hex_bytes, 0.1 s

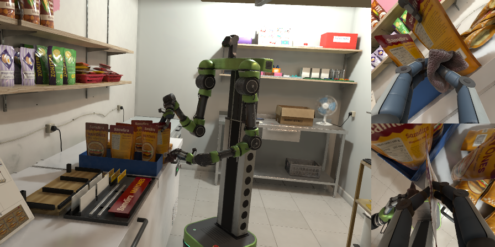R -142 397 2006, -35 91 -24, -58 0 82, 0, tips 0 -7 147, 12 4 147, -12 7 148. L -40 537 1926, -93 -21 31, 7 73 68, 0, tips 0 11 145, 12 -7 147, -12 -6 147. Base. Camera 1477, 1 17 99, 100 -6 0

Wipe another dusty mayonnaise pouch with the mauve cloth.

800800800800800800FFF800800800800800800800800800800800800800800800FFF800800800800800800800800800800800800
